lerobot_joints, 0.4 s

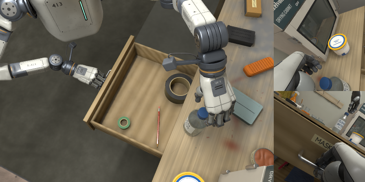R joints 40 49 -107 129 -50 -38 98, 268 41 29, 26 50 -82, 56 62 55, 0, tips 15 41 123, 23 57 127, 4 54 126, -13 54 124, -28 59 110. L joints -63 146 82 42 94 -75 9, 620 288 367, 0 0 -100, -100 -1 0, 52, tips 15 -13 124, 21 -81 125, 4 -80 125, -12 -81 122, -27 -83 109. Torso joints 516. Camera 759 66 985, -38 10 -92, 31 95 -3
{"right_j1.pos": 40.4, "right_j2.pos": 49.4, "right_j3.pos": -106.9, "right_j4.pos": 129.5, "right_j5.pos": -50.4, "right_j6.pos": -38.3, "right_j7.pos": 97.6, "right_grip.pos": 0, "right_thumb_x.pos": 15.4, "right_thumb_y.pos": 41.3, "right_thumb_z.pos": 123.2, "right_index_x.pos": 22.9, "right_index_y.pos": 56.9, "right_index_z.pos": 127.4, "right_middle_x.pos": 3.5, "right_middle_y.pos": 53.7, "right_middle_z.pos": 125.7, "right_ring_x.pos": -13.3, "right_ring_y.pos": 53.6, "right_ring_z.pos": 123.6, "right_little_x.pos": -27.8, "right_little_y.pos": 59.1, "right_little_z.pos": 110.2, "left_j1.pos": -63.4, "left_j2.pos": 146.5, "left_j3.pos": 82.1, "left_j4.pos": 42.0, "left_j5.pos": 93.8, "left_j6.pos": -74.5, "left_j7.pos": 9.3, "left_grip.pos": 55, "left_thumb_x.pos": 15.2, "left_thumb_y.pos": -13.1, "left_thumb_z.pos": 124.5, "left_index_x.pos": 20.9, "left_index_y.pos": -80.6, "left_index_z.pos": 125.5, "left_middle_x.pos": 4.2, "left_middle_y.pos": -80.4, "left_middle_z.pos": 125.4, "left_ring_x.pos": -12.4, "left_ring_y.pos": -80.6, "left_ring_z.pos": 121.6, "left_little_x.pos": -27.5, "left_little_y.pos": -82.6, "left_little_z.pos": 109.4, "t1.pos": 516.2}

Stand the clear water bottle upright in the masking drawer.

{"right_j1.pos": 39.4, "right_j2.pos": 50.9, "right_j3.pos": -107.3, "right_j4.pos": 130.6, "right_j5.pos": -51.6, "right_j6.pos": -38.6, "right_j7.pos": 98.0, "right_grip.pos": 0, "right_thumb_x.pos": 17.0, "right_thumb_y.pos": 57.1, "right_thumb_z.pos": 116.5, "right_index_x.pos": 19.5, "right_index_y.pos": 37.9, "right_index_z.pos": 120.0, "right_middle_x.pos": 4.3, "right_middle_y.pos": 47.7, "right_middle_z.pos": 122.3, "right_ring_x.pos": -11.5, "right_ring_y.pos": 46.2, "right_ring_z.pos": 120.2, "right_little_x.pos": -27.2, "right_little_y.pos": 54.5, "right_little_z.pos": 108.8, "left_j1.pos": -62.7, "left_j2.pos": 142.4, "left_j3.pos": 73.2, "left_j4.pos": 50.2, "left_j5.pos": 98.3, "left_j6.pos": -67.9, "left_j7.pos": 12.7, "left_grip.pos": 40, "left_thumb_x.pos": 15.3, "left_thumb_y.pos": -19.4, "left_thumb_z.pos": 124.5, "left_index_x.pos": 20.9, "left_index_y.pos": -72.3, "left_index_z.pos": 125.5, "left_middle_x.pos": 4.2, "left_middle_y.pos": -72.0, "left_middle_z.pos": 125.4, "left_ring_x.pos": -12.4, "left_ring_y.pos": -72.3, "left_ring_z.pos": 121.7, "left_little_x.pos": -27.5, "left_little_y.pos": -75.9, "left_little_z.pos": 109.4, "t1.pos": 515.7}
